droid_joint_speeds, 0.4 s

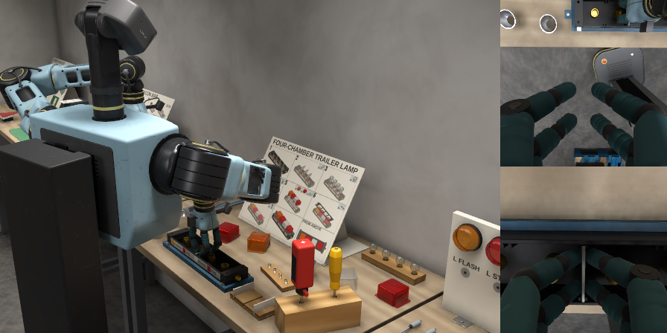R joints 67 -6 -98 65 -108 75 -1, 417 102 897, -1 2 -100, -23 -97 -1, 1, tips 19 -8 131, 19 9 131, -19 9 131, -19 -9 131. L joints 142 77 -121 134 -68 97 -49, 330 264 1195, 0 -1 -100, -25 -97 1, 14, tips 19 15 131, 19 -15 131, -19 -14 131, -19 15 131. Torso joints 821. Base. Camera -641 -935 1666, 73 60 -33, 63 -77 -1

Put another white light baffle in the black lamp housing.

[0.19, 0.20, 0.10, 0.42, 0.07, 0.20, 0.16, 0.89, 0.000, -0.013, 0.000, 0.000, 0.009, 0.000, 0.000, 0.012, 0.000, 0.000, -0.010, 0.001, 0.00, 0.00, 0.00, 0.00, 0.00, 0.00, 0.00, 0.87, 0.000, 0.000, 0.000, 0.000, 0.000, 0.000, 0.000, 0.000, 0.000, 0.000, 0.000, 0.000, 0.000, 0.000, 0.000, 0.000]
